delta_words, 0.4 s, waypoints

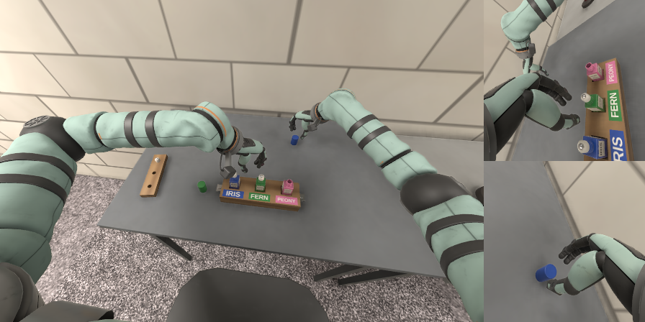R 206 465 505, -1 100 0, -47 -1 88, 39, tips 12 13 104, 20 65 105, 6 65 105. L 20 391 290, 0 100 1, -86 1 -52, 26, tips 13 -20 105, 20 -59 105, 5 -59 105. Base. Head 8 45. Camera 525, -1 78 62, 100 2 0

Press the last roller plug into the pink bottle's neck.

R left 2 tipaway 0t500500500i500500500m500500500 L left 136 down 10 away 46 ccw 17 open 1t500501500i500500500m500500500 B500500500
